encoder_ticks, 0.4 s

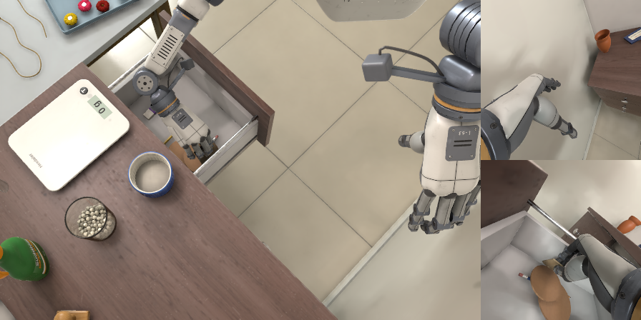R joints -25 26 31 66 101 -71 -113, 242 -352 79, 26 22 -94, 69 64 34, 2, tips 15 37 124, 19 54 126, 5 53 124, -12 50 121, -28 51 109. L joints 109 10 -78 87 -108 97 -106, 473 -44 562, 0 0 -100, -100 0 0, 96, tips 15 12 123, 21 -106 124, 4 -106 125, -13 -107 122, -28 -104 102. Torso joints 630. Camera 610 -287 1155, -29 2 -96, 5 100 0
1764,2342,2400,2803,3198,1243,765,2,15,37,124,19,54,126,5,53,124,-12,50,121,-28,51,109,3293,2165,1160,3039,820,3156,841,96,15,12,123,21,-106,124,4,-106,125,-13,-107,122,-28,-104,102,630

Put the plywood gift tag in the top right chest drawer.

1776,2354,2388,2755,3171,1259,745,64,15,4,124,20,87,126,5,86,126,-12,87,122,-27,85,110,3293,2165,1160,3039,820,3156,841,96,15,12,123,21,-106,124,4,-106,125,-13,-107,122,-28,-104,102,630
